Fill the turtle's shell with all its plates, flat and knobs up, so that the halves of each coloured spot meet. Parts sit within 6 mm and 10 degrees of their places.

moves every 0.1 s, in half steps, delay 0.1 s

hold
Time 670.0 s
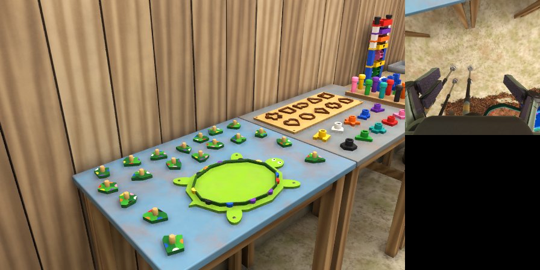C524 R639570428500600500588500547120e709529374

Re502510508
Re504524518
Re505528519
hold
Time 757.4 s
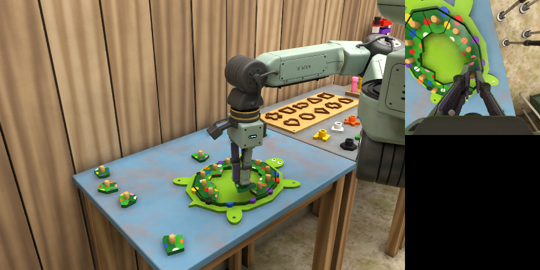C524 R521605427500600501531501405011e605545460

R501516498
hold
hold
hold
R500500500500506500500
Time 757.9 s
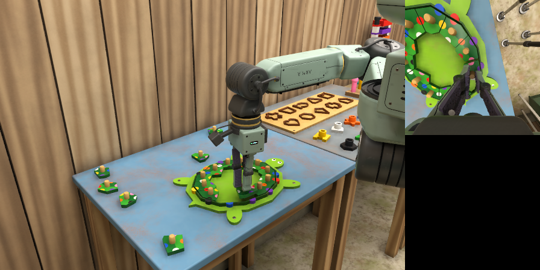C524 R521608426500600500532500405011e605547460

R500504500500512500500
R500510500
R500516500
R500516500
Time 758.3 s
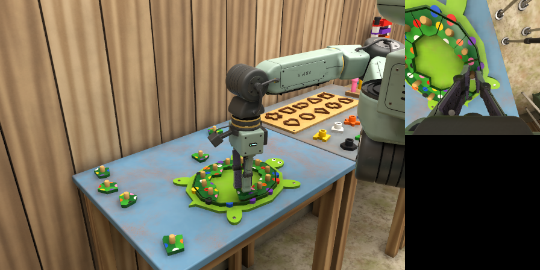C524 R521610426500600500527500404011e605546460

R500516500
R500510500
hold
hold
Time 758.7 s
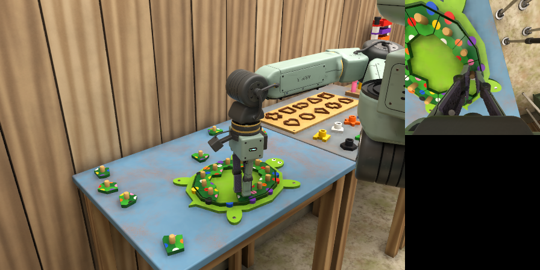C524 R521612426500600500527500404011e605548460

R500502500500500500512
hold
hold
hold
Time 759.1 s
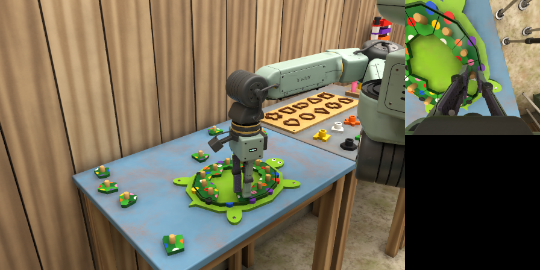C524 R521612426500600500527500404021e605548460

hold
hold
R498490500
R498474500
R492468494
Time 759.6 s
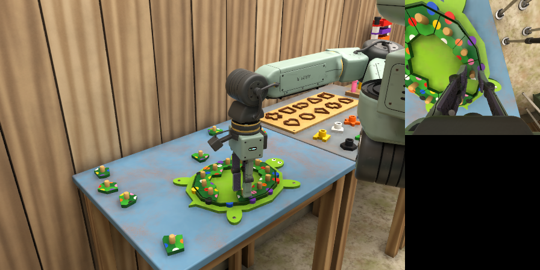C524 R521611426500600500527500404023e605548460

R481476482
R463486464
R442490446500498500500e406484518
R423492426500496500500e373482518
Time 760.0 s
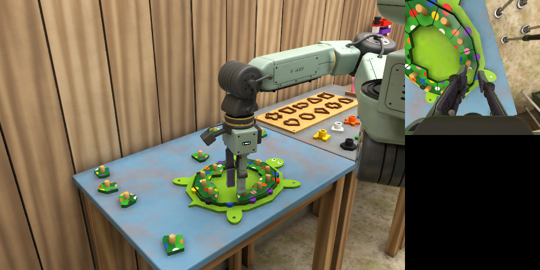C524 R516606421500600500527500404023e599544461

R407494413
R400498407500496500500
R399502405
R410506415499496502500
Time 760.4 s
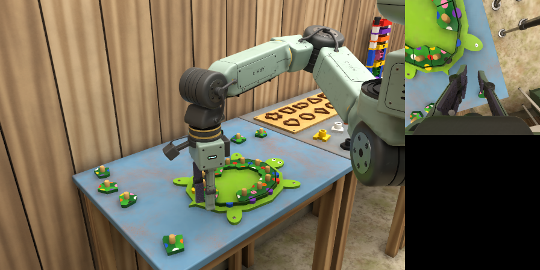C524 R494605401501600501530500405023e561538461

R423506428
R443508450
R464510470
R482512484
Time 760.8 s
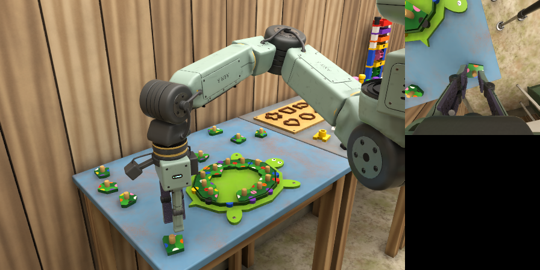C524 R482607390500600500531500405023e545538457

R494510493
R498508500500498500500
hold
hold
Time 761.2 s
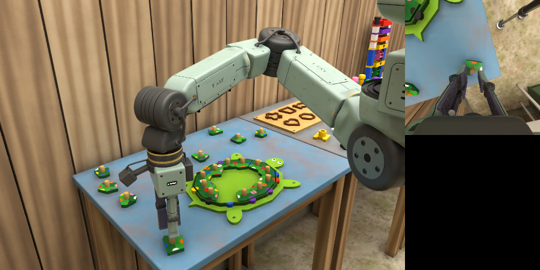C524 R481609389500600500532500405023e541538456

R500500500
hold
R500508500
R500520498
R501526498
R501522498
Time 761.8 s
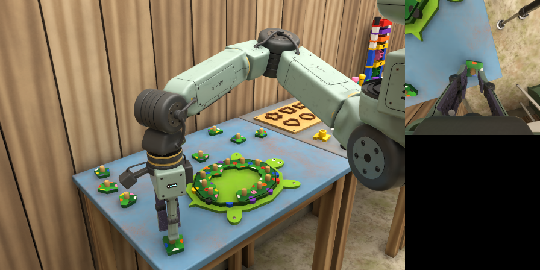C524 R481611389500600500532500405023e541539456

R500516500
hold
hold
hold
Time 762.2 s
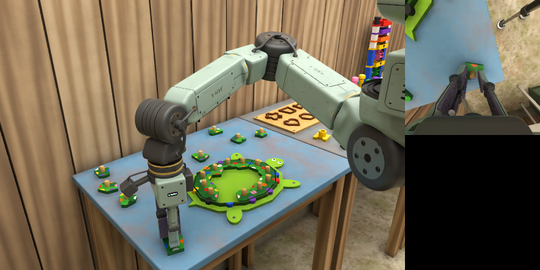C524 R481614389500600500532500405023e540541456

hold
R500500500500500500485
hold
hold
hold
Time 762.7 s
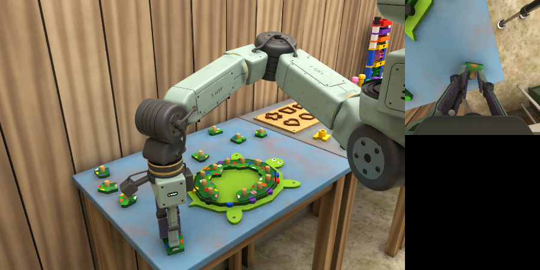C524 R481614389500600500532500405017e540541456

hold
hold
R500496500500500500496
R500484500500500500504
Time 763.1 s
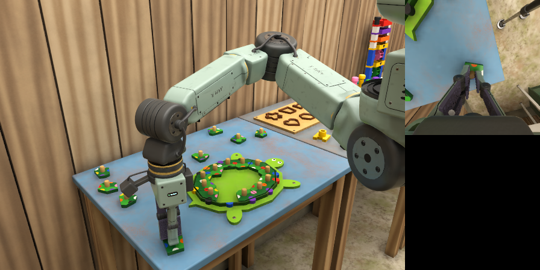C524 R481614389500600500532500405011e540541456

R502470501
R509456512500490500500
R521450526500476500500
R537458545500454500500e559510525
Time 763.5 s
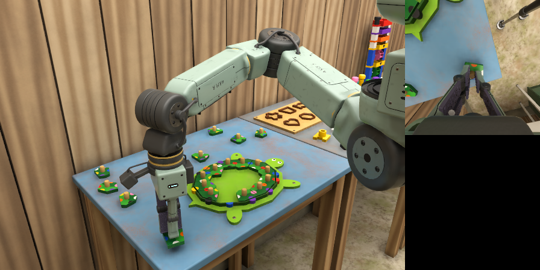C524 R482609390500600500534500406010e542538456

R551470560500436500500e582522534
R562486578500422500500e601534535
R570494586501414498500e611544533
R575502591501408498500
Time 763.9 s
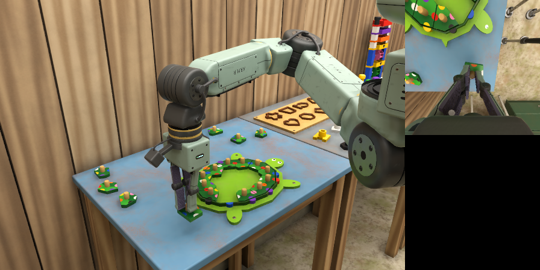C524 R491602401499600500569500427010e559542462

R572504588501408498500
R563506575500422500500
R549510558502438500500
R532520540501458498500
